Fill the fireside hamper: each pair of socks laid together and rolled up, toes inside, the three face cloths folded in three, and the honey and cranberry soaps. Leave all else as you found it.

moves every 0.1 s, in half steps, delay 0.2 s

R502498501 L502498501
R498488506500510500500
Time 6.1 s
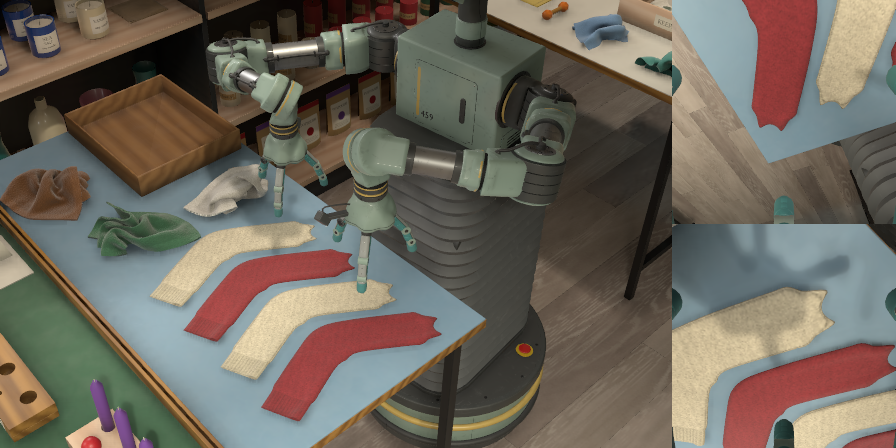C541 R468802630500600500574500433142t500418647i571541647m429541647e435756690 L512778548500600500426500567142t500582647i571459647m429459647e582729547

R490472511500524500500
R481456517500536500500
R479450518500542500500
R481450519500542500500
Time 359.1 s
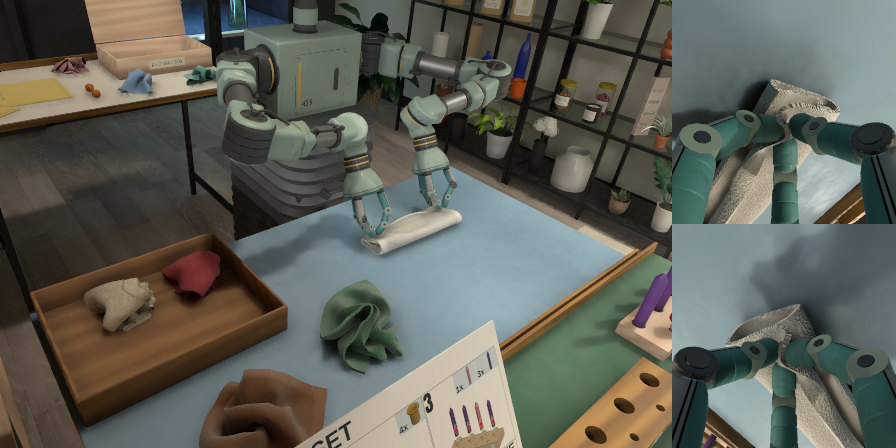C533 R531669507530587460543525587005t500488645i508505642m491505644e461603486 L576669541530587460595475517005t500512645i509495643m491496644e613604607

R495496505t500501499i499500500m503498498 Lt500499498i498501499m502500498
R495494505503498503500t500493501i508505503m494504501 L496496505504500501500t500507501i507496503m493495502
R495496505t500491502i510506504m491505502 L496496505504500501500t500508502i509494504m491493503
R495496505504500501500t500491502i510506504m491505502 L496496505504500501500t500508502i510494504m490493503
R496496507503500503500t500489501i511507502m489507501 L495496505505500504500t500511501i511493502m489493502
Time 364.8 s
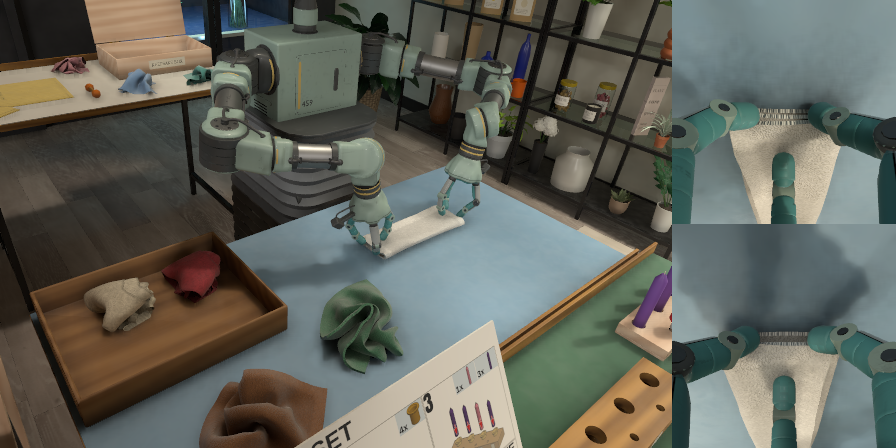C533 R530672499519597514486488598039t500472647i524514647m476514646e449607484 L584672540481597485591512461040t500528647i524486647m476486646e616607616

R498500501
L498500501
R499502502 L498504501
R499504502 L498506501
R501504502 L498506501
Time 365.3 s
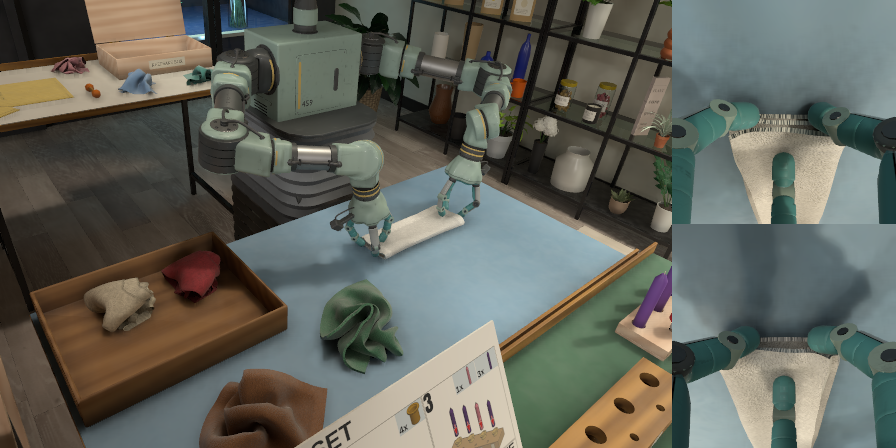C533 R530673499519597514486488598039t500472647i524514647m476514647e449607484 L584673540480597485591512460040t500528647i524486647m476486646e616607616

R499504502
R501504502 Li500501500m500501500
R499504502
Rt500503500i498499500m502499500 Lt500497500i498502500m503502500
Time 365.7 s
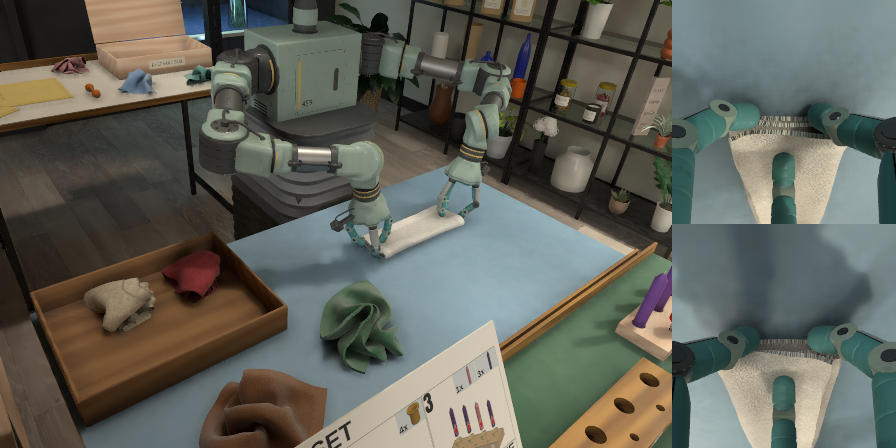C533 R530673499519597514486488598039t500472647i524514647m476514646e449608484 L584673540481597485591512460040t500528646i524486646m476486646e616608616

R499502502t500506498i492496497m507496497 Lt500495499i493504498m507504498
Rt500512495i485491493m515491493 Lt500488496i486509494m515508494
Rt500515493i481489490m520488490 L498502501t500484493i481512490m520512490
R498500501t500508497i490494495m512493495 Lt500489496i487508494m515509493
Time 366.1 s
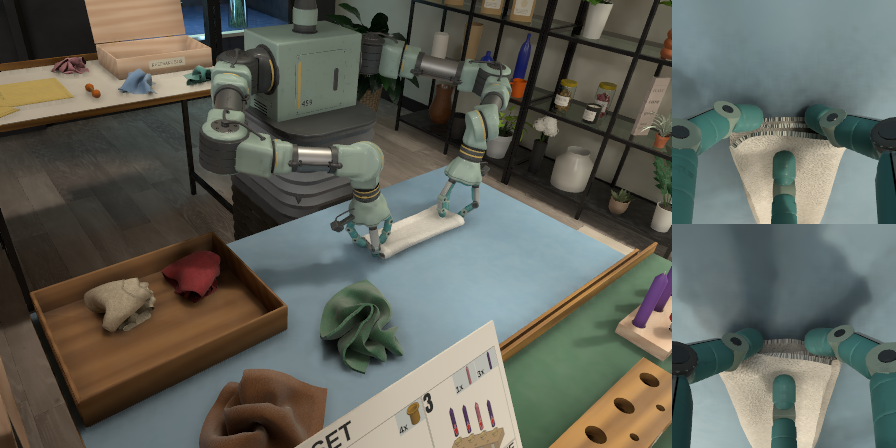C533 R531674499519597514486488598031t500476645i520512645m479512645e449608484 L584673540481597485591512460032t500524646i520488645m479488646e616608616

Rt500502501i497498500m506497499 L498500501t500497500i497502500m507504498
R498502501t500497503i502502503m503499500 Lt500503503i503497504m501500501
Rt500496503i503503503m501501501 L499504502i504497504m500499502
Ri503502503m500501501 L499504502t500503502i504497503m499498502
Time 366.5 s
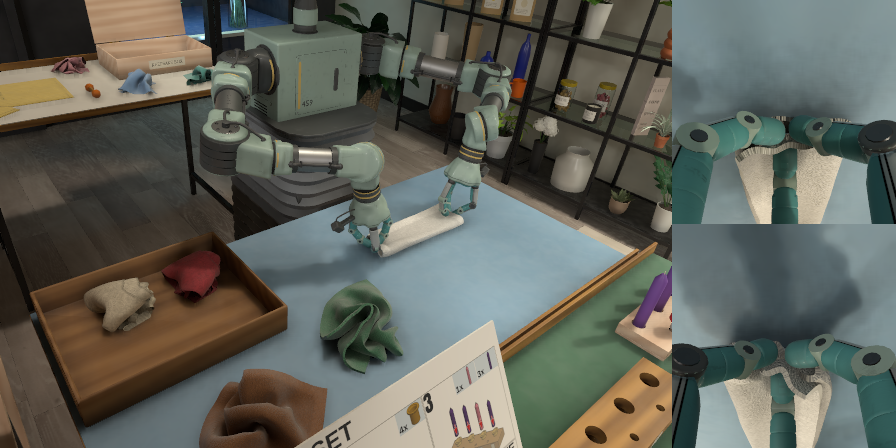C533 R531674499519597514486488598010t500486642i510505641m487507643e449608484 L583674540480597485591512460008t500513642i508496641m488494642e616608616

R498502501t500498502i503502503m499501502 Lt500503502i504497502m498498502
Rt500498501i503502502m498501502 Li504497502m497498502
Rt500498501 Lt500503502i504497502
Rm498501502 Li504498502m497498503
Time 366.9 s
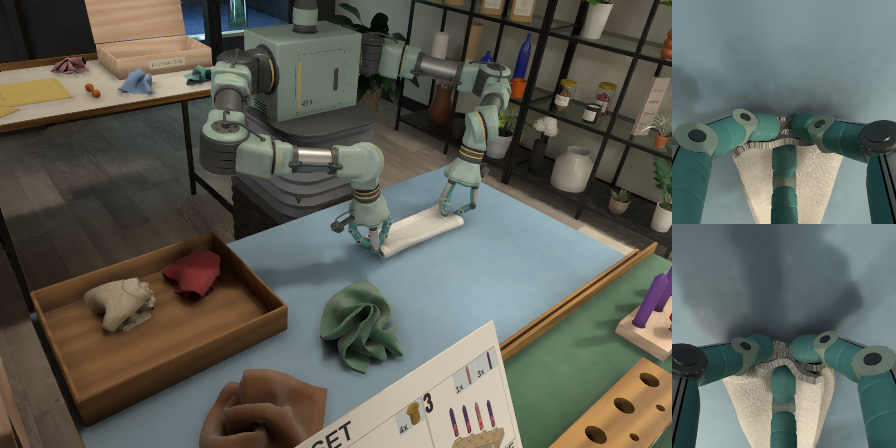C533 R531674499520597514486488598016t500483645i513507645m486507644e449608484 L583674540480597485591512460011t500515644i511494643m488493643e616608616

R501504502t500498501i502501501m498502502 L496504501t500504502i504498502m496497503
R503502503t500497501i502502501m496503502 L494502498i505497503m495497503
R505502505t500501500i496498499m502499500 L492502498t500501501i500500501m499499501
R505502505t500506498i490495496m508496497 L493504496t500497499i495502498m504502499
R504502507t500512495i483491491m514492493 L493502496t500492496i489506494m510505495
R505500505t500513494i484491490m515492491 L493502496t500488494i485508491m514508492
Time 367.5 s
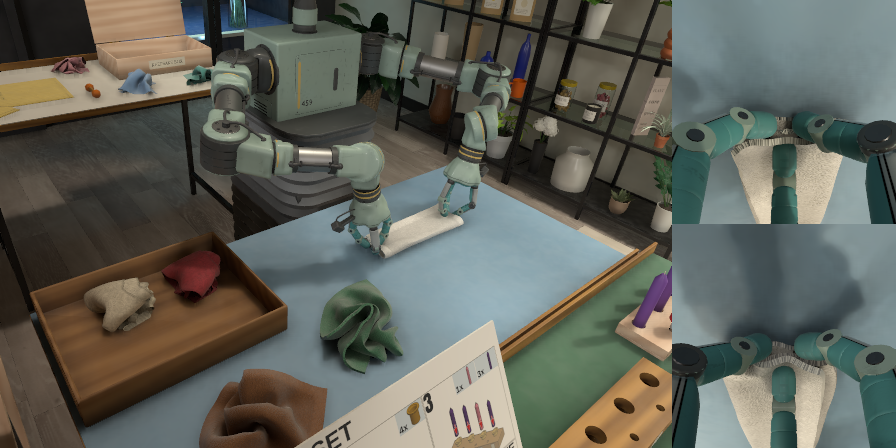C533 R531674499519597514486488598018t500482645i515508645m486508644e450608484 L583674540481597485591512460013t500515645i513493644m488493644e616608615

R505500505m514492492 L494500498
R505500505 L494500498t500491496i488507493
Ri488494493 L494500498
R501502504 L496502499
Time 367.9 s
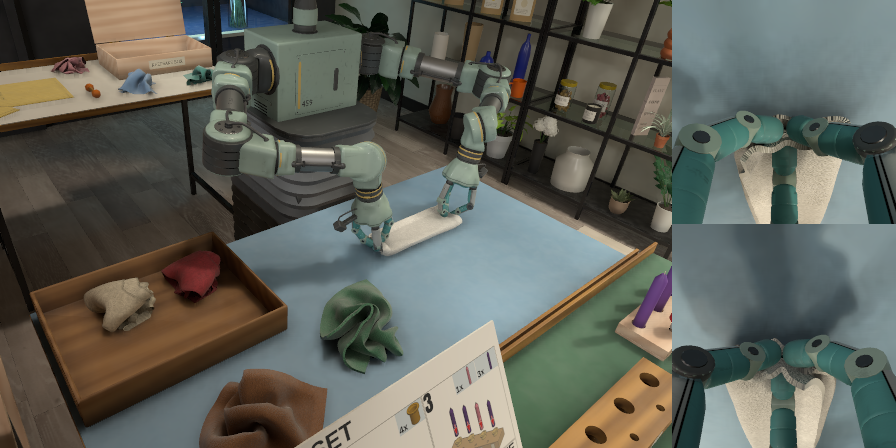C533 R532674500519597514486488598004t500489643i508504642m490505643e451608484 L582674539480597485591512460004t500511643i508495642m491495642e615608614

Rt500508496 Lt500491496m512507493
Rm514493492
hold
Li487507493m513507493
Ri487494492 Li487507492
Lt500490495
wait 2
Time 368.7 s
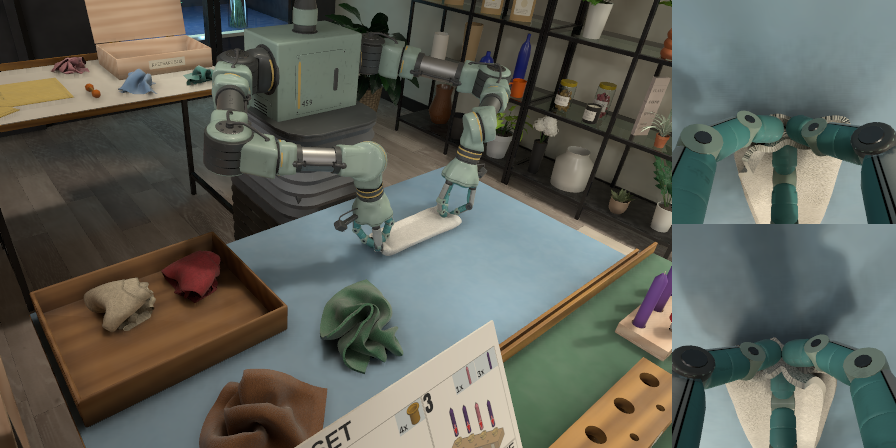C533 R532674500519597514486488598004t500489643i508503643m490505643e451609484 L581674539480597485591512460004t500511643i508495643m491495643e615608614

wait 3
R501496504 L498496499
R501490504 L496490499
R501484504 L496484499
R501480504t500509496 L496480499
R499478504t500504499i493497496m508496496 L498478501i486508492m513507492
R499476504t500500501i498500500m504499499 L498478501
